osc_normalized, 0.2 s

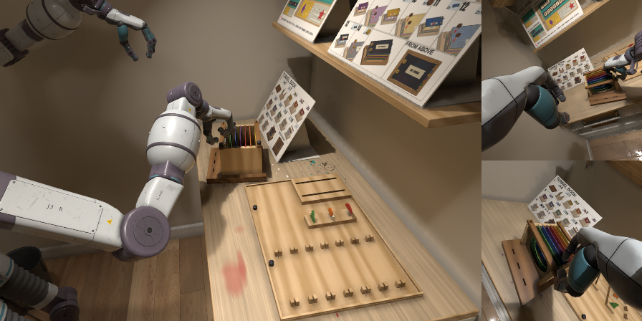R 766 103 182, 9 1 -100, 97 22 9, 11, tips 24 36 134, 26 81 135, 8 54 93. L 588 393 463, 11 -1 -99, -99 11 -11, 30, tips 21 -33 153, 30 -83 155, 6 -83 155. Base. Camera 408 -855 746, 34 77 -54, 90 -44 -5

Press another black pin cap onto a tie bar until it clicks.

[0.001, -0.029, -0.012, 0.001, 0.000, 0.042, 0.82, 0.000, 0.000, 0.000, 0.000, 0.000, 0.000, 0.000, 0.000, 0.000, 0.000, 0.000, 0.000, 0.000, 0.000, 0.000, 0.50, 0.000, 0.000, 0.000, 0.000, 0.000, 0.000, 0.000, 0.000, 0.000, 0.000, 0.000, 0.000]
